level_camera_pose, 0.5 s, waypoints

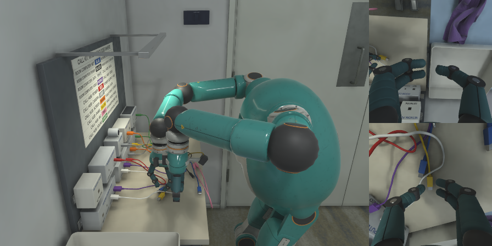R -94 625 909, -1 100 -2, 92 0 -38, 21, tips 0 -19 146, 12 18 147, -12 19 147. L -28 500 676, -4 100 -1, -1 -1 -100, 17, tips 0 18 129, 12 -17 130, -12 -17 130. Base. Camera 682, 0 38 93, 100 1 0
R476656477499600498592500462021t500500500i500500500m500500500 L493625419496600499499499400017t500500500i500500500m500500500 B500500500

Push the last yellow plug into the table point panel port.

R477662477499600497592500462021 L493625419497600500498500400018t500499499i500499501m500499500 B501500500
